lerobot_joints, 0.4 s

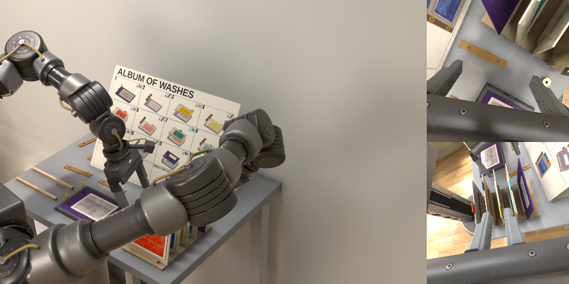R joints 128 40 -130 82 -51 74 -123, 530 -259 191, -28 67 -68, 96 15 -24, 20. L joints 114 5 -104 103 -59 10 -51, 492 -40 59, 13 -26 -96, -89 -46 0, 106. Torso joints 528. Camera -325 -1206 1136, 57 61 -54, 72 -69 -2
{"right_j1.pos": 128.1, "right_j2.pos": 40.0, "right_j3.pos": -129.6, "right_j4.pos": 81.9, "right_j5.pos": -51.0, "right_j6.pos": 73.8, "right_j7.pos": -123.2, "right_grip.pos": 18, "left_j1.pos": 113.9, "left_j2.pos": 5.0, "left_j3.pos": -103.7, "left_j4.pos": 103.0, "left_j5.pos": -59.5, "left_j6.pos": 10.4, "left_j7.pos": -50.6, "left_grip.pos": 96, "t1.pos": 527.9}

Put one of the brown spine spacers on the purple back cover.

{"right_j1.pos": 128.1, "right_j2.pos": 40.0, "right_j3.pos": -129.6, "right_j4.pos": 81.8, "right_j5.pos": -51.0, "right_j6.pos": 73.8, "right_j7.pos": -123.2, "right_grip.pos": 18, "left_j1.pos": 114.6, "left_j2.pos": 9.8, "left_j3.pos": -103.5, "left_j4.pos": 107.7, "left_j5.pos": -69.5, "left_j6.pos": 7.9, "left_j7.pos": -16.7, "left_grip.pos": 96, "t1.pos": 527.9}
